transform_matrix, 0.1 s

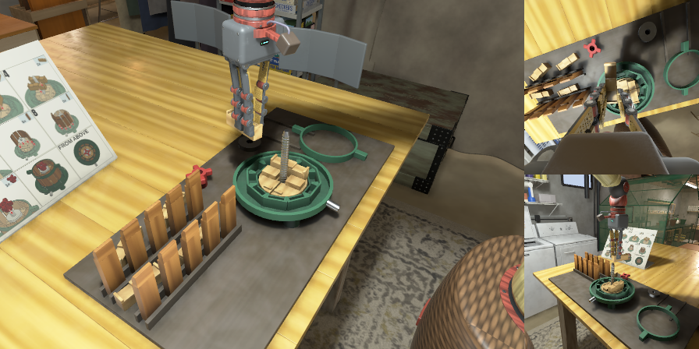R 591 96 203, 2 0 -100, -13 -99 0, 21. Camera 195 548 558, 49 -60 -63, -76 -64 2
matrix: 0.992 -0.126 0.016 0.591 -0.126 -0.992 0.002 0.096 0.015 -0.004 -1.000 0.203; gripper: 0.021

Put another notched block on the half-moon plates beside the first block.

matrix: 0.999 0.039 -0.001 0.538 0.039 -0.999 0.011 0.092 0.000 -0.011 -1.000 0.218; gripper: 0.011
